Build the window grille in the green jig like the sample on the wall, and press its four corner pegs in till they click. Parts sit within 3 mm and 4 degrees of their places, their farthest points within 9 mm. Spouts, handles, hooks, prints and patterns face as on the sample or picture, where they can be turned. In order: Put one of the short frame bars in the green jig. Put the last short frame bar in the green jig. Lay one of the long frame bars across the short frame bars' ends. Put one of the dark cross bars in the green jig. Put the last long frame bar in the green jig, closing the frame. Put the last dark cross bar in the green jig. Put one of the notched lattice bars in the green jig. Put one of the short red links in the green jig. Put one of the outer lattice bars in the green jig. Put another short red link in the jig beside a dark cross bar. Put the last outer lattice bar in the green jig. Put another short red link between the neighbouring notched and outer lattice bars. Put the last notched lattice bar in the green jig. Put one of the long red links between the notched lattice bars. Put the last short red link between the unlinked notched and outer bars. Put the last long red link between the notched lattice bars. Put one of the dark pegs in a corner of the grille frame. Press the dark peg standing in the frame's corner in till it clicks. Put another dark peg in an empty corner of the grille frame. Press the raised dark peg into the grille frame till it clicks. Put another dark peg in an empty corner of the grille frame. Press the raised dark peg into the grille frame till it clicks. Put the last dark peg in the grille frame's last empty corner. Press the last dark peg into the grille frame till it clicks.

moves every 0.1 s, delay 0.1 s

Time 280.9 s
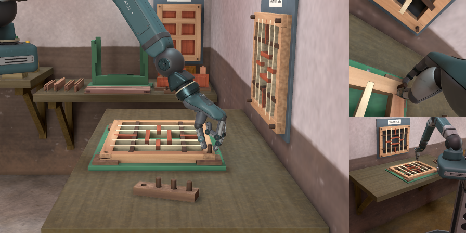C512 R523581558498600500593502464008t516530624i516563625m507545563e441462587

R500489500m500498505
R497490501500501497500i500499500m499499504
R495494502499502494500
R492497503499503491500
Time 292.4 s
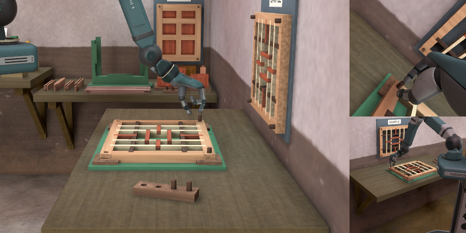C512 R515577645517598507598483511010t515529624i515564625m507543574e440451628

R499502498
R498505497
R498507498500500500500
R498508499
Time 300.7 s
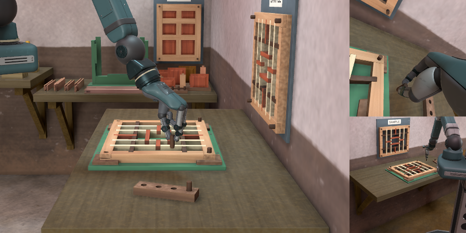C512 R499572547502600504584500446001t515535624i516557626m507545562e429446582

B459499524
R497499499 B450499530
B447498531
R501500501 B452499529
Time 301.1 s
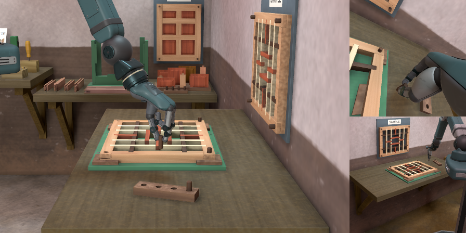C512 R490572545502600504587500451001t515535624i516557626m507545562e420446576

B463499522
B480500511
hold
hold
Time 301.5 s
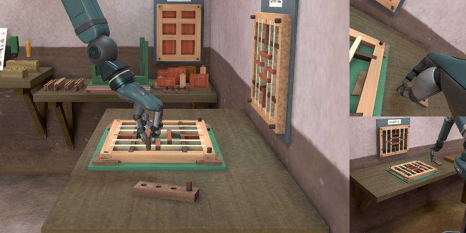C512 R484572543502600504590500456001t515535624i516557626m507545562e411446569

hold
R499499498
hold
hold
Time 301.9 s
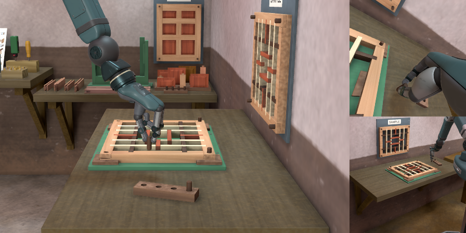C512 R485572543502600504590500456001t515535624i516557626m507545562e411446569

hold
hold
R498499507500499500500
R495498517500497500500
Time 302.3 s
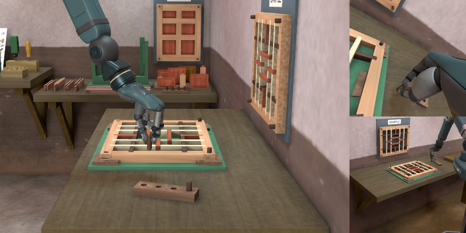C512 R485572543502600504590500456001t515535624i516557626m507545562e411446569

R490496531500495500500
R487495542500493500500
R484495553500491500500
R482495560501490500500
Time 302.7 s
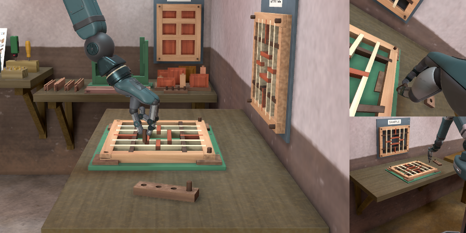C512 R480570557502600504593500464001t515535624i516557626m507545562e410442574

R481496563501489500500
R482496564501488500500
R482497564501487500500
R482499565501486500500
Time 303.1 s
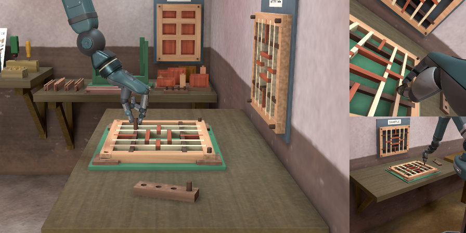C512 R472568582502600505598499479001t515535624i516557626m507545562e407436585

R481501566501486500500
R481502566501486500500
R482503566501485500500
R481504566501485501500
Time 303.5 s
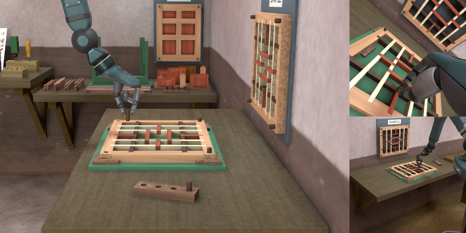C512 R464569608501600505600499500001t515535624i516557626m507545562e406434598

R481506565501485501500
R482507563501485500500
R484509555501487500500
R487510544501489500500
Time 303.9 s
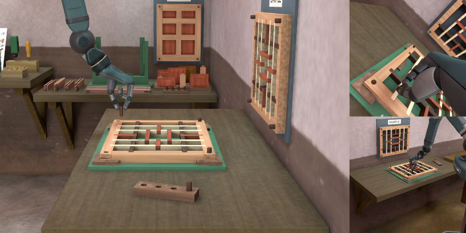C512 R456571632499600506598500521001t515535624i516557626m507545562e404434611

R492509530501493500500
R495507517501496500500
R497504508
R499502503
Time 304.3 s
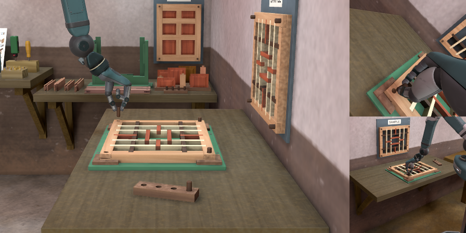C512 R453575643499600506596499530001t515535624i516557626m507545562e405437618

R500500501500500500500
hold
R500500501
R500505501499499500500
R500509501499498500500
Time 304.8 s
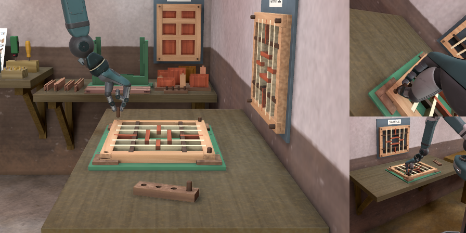C512 R452575643499600506595500530001t515535624i516557626m507545562e405438619

R500510501
R500509501t500505499i501493498
R500509500t500502499i500498499
R500509500t500499500i500501500
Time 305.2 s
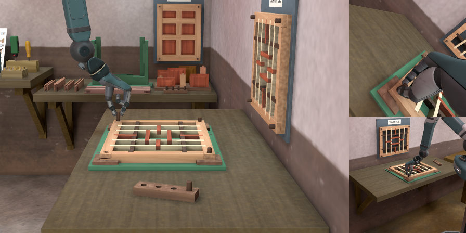C512 R453579644499600505595500531001t515534624i516556626m507545562e407441620

R500506500t500497500i500504500
Rt500495500i499505500
R500499500t500494500i499507500m500499505
R500497500t500498500m500499504
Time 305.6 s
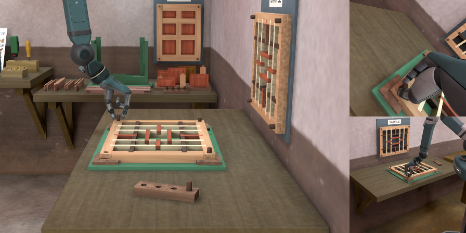C512 R452581644499600505595500531007t515531624i516561626m507545562e409443621

R500493500i500503500m499499507
R499489500500500499500
R497490499501499497500m500500503
R494494498501499495500m500500502
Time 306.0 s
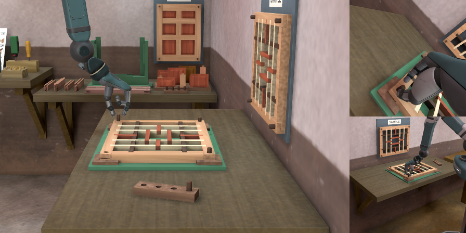C512 R452578643500600505595499532010t515529624i515565626m506543570e407441620

R493497497502500493500m500500502
R491498496503500492500m500500502
R491499496503500492500m500500502
R492499497502499493500m500500502
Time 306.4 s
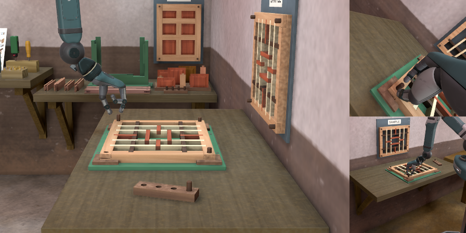C512 R450576642510599509594488532010t515529624i515565626m506543572e407440620

Rm500500502
hold
hold
R499503498
R498506496500501500500
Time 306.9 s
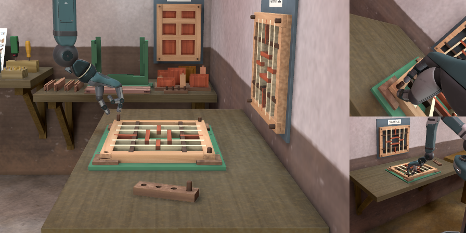C512 R448576642514598510593483532010t515529624i515565626m506543574e408442620

R498507497
R499507499
R498509499
R498512499500500500500i500499499
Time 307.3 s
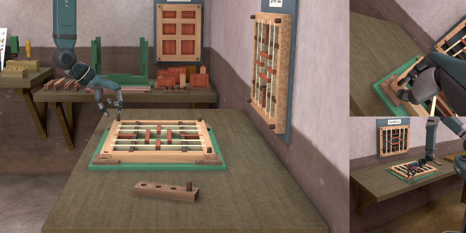C512 R448579641515598510593483532010t515529624i515566626m506543574e410444621

R498514499i500498499
R497516499i500497499
R497513499
Ri500497501
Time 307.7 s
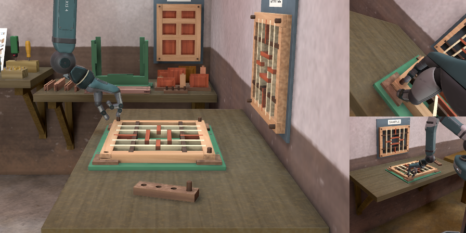C512 R447581641517598511593480531010t515529624i515566625m506543574e412447622

R500509499i500496501
R501503499
R501495499i500496500
R501488500i500496500
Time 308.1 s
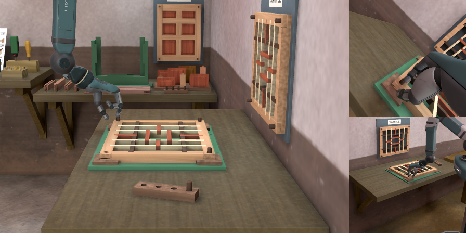C512 R447580641517598511593481532010t515529624i515565626m506543574e411446622

R501488500i500499500
Ri500501500
R501499500i500502500
hold
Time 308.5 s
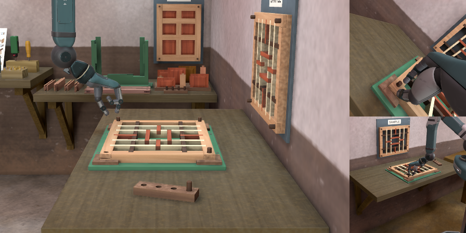C512 R447577641515598510593483532009t515529624i515563626m506543574e409442620

R500499499
R502498494500502500500
R506497486500504500500
R512496473499507501500
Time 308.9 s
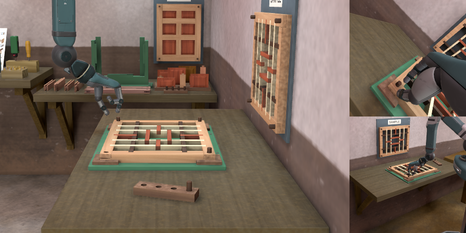C512 R448576640515598510594483531009t515529624i515564626m506543574e409442620

R517495461499510502500
R522495449499513502500
R526495441499515502500
R528496437498515502500
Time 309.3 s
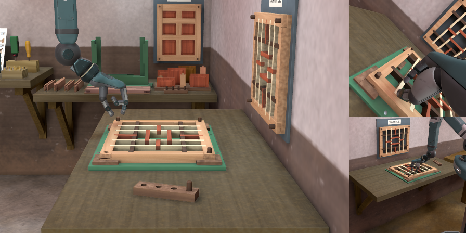C512 R455575625514599507597485518009t515529624i515564626m506543574e409440610

R527496436498515502500
R527496436499515502500
R527497435499514502500
R527498435499513502500
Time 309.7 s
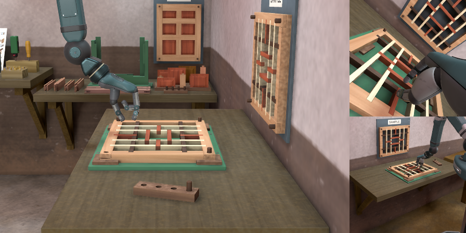C512 R466573600512599503599488497009t515529624i515564626m506543574e410438596

R527499435499512502500
R527499435499511502500
R527500435499511502500
R527501435499510502500
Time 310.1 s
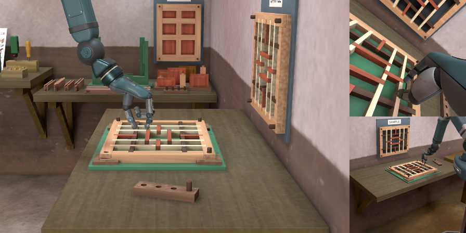C512 R478572575509600500597492479009t515529624i515564626m506543574e411441583

R527501435499510502500
R526502436499509502500
R526503436500508502500
R526504436500508502500
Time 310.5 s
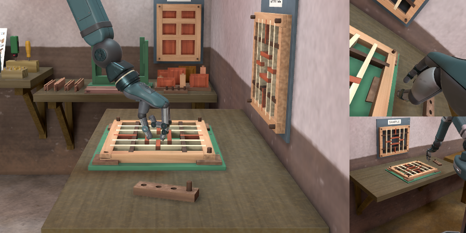C512 R489573549505600499594495466009t515529624i515564626m506543574e413448572

R526504436500507502500
R526504437499506502500
R526505439499506501500
R522507447500505501500
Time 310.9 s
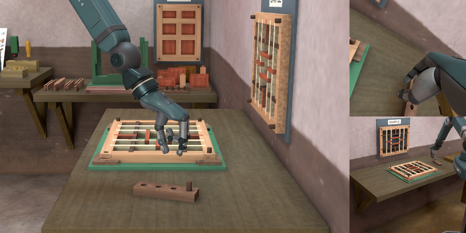C512 R501575523501600499590499456009t515529624i515564626m506543574e416460561

R518508457500504501500
R512508472
R507507484
R503504493
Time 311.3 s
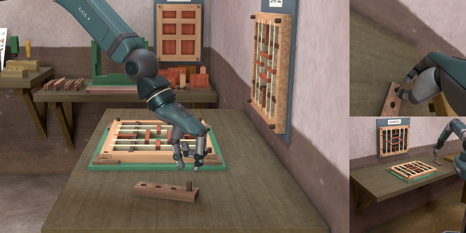C512 R508578505499600499587501451009t515529624i515564626m506543574e419476553

hold
hold
R499500500500500500500
hold
R500506500
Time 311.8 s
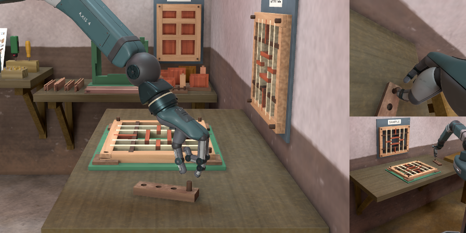C512 R509579503499600499587500451009t515529624i515564626m506543574e419478553

R500512500
R499515500
R499513500t500504501i500494500
R500509500
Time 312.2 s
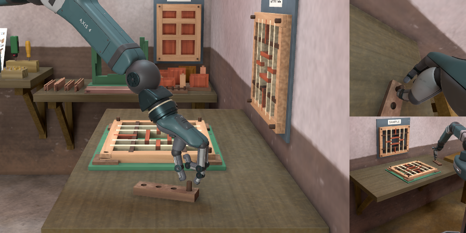C512 R509583503499600499587500451009t515530624i515564626m506543574e419481552

R500506500t500505500i501493500
Rt500506500i501493500
R500501500t500506500i501493500
R500500500t501504499i501495498
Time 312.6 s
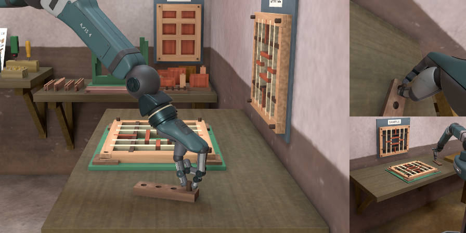C512 R509585503499600499587500451001t515534625i516557627m506543574e419484552

R500500500t501508497i501492496m500500497
R500497500t501509496i501492496
R500494500i501493496m500500497
R500490500m500500497
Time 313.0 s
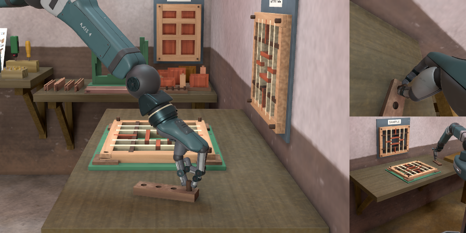C512 R509585503499600499587500451000t515535624i516556626m506543571e419483552

R500488500m500500497
R500487500
R499487501m500500497
R495484504
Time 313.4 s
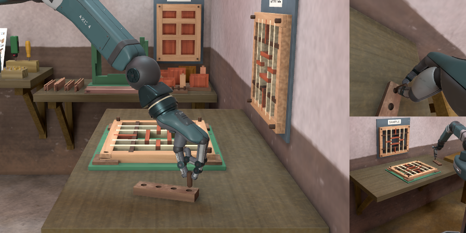C512 R509580503499600499587500451000t515535624i516557626m507543568e419480552

R491480509
R482479519500499500500m500500497
R473482528
R464487537500498500500
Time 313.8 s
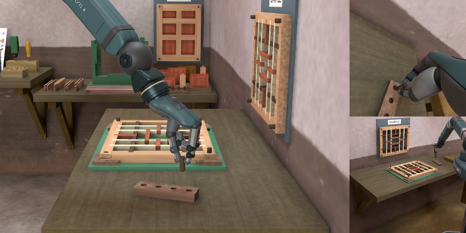C512 R504572508499600498588500452000t515535624i516557626m507544565e417469554

R458492543500497500500m500501498
R455496547500497501500
R455498547501497501500
R455501548501496501500
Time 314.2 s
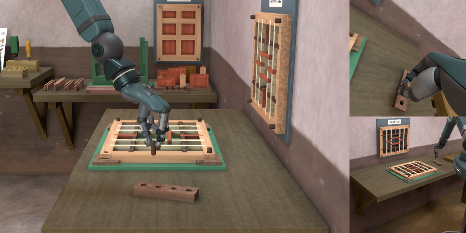C512 R486569526500600498589499455001t515535624i516557625m507545563e410450561

R455503548500496501500
R456505547500495501500
R458507545501495501500
R463509539501496501500
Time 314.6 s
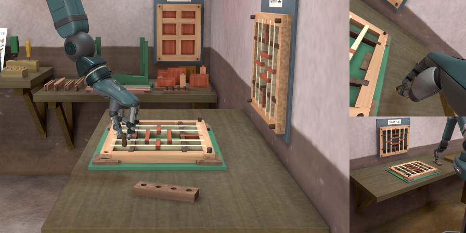C512 R467570544500600498592499461001t515535624i516557625m507545563e405439568

R471510531501496501500
R482510520
R491508511
R497505505
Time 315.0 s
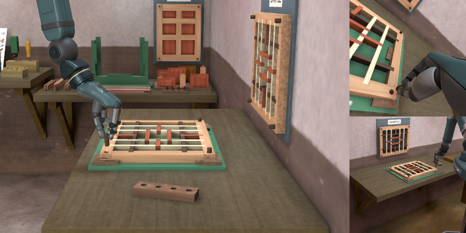C512 R456574555499600499594500465001t515535624i516557625m507545563e404437572

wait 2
R500500500
hold
R500504500500499500500
R500508500500499501500
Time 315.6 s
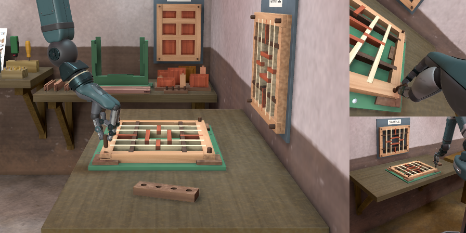C512 R456575556499600499594501465001t515535624i516557625m507545563e405437572

R501510500
R500509500t500505499i501494498
R500510500t500502499i500498499
R500509500t500499500i500501500
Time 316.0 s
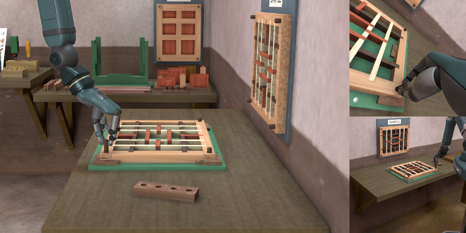C512 R456578556498600499594501465001t515535624i516557626m507545563e407440571

R500506500t500497500i499503500
Rt500495500i499505500
R500498500t500494500i499507500m500499505
R500497500t500497500i499505500m500499504
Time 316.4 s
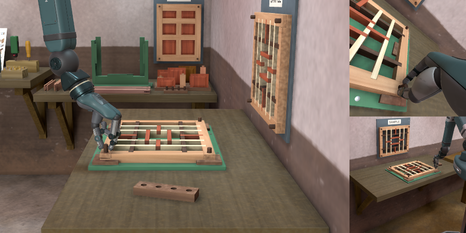C512 R456581556498600499594501465005t515532624i516560626m507545563e409442571

R500493500m500499508
R499489500
R497490501499501497500m500501504
R494494502499502494500m499500502
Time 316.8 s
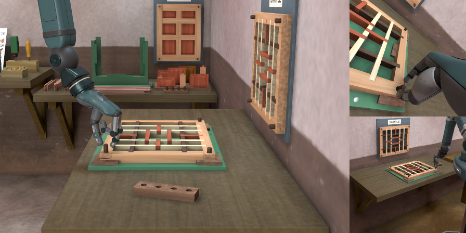C512 R456578556498600499594501465010t515529624i515565626m507543570e407440572

R492497503499504491500m499500502
R490498504500505489500m500500502
R490500504500504490500m500500502
R492501503500503492500
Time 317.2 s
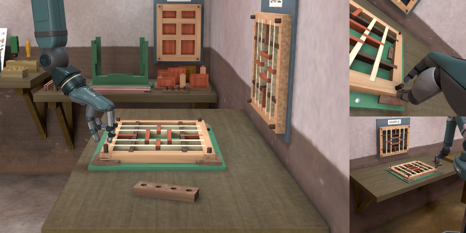C512 R453576557510599498592490461010t515529624i515565626m506543573e407440571

R496501501500502495500
hold
hold
R498503499
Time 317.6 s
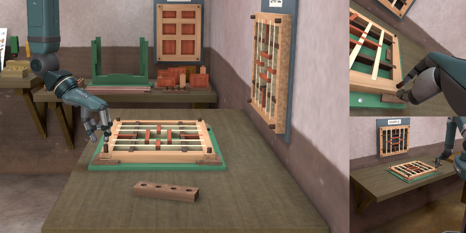C512 R451577558518598497589483458010t515529624i515565626m506543574e408442570

R496505499500501500500
R497507499
R498507500
R498509500
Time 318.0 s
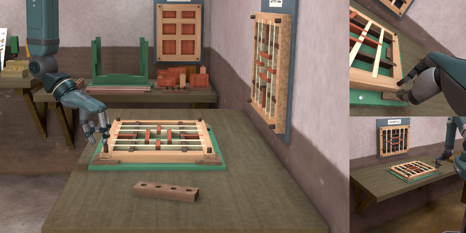C512 R450578557518598497589483457010t515529624i515565626m506543574e409444570

R498512501i500499500
R497514501
R497515500
R497515500
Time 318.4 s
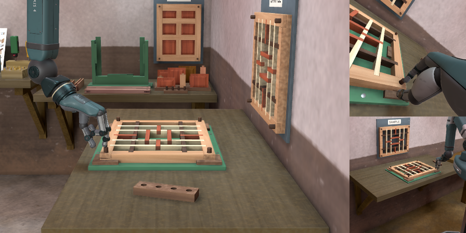C512 R450580558520598497588481457011t515529624i515566626m506543574e411446569

R498514500i500497499
R499510499
R500504499i500496500
R500495499
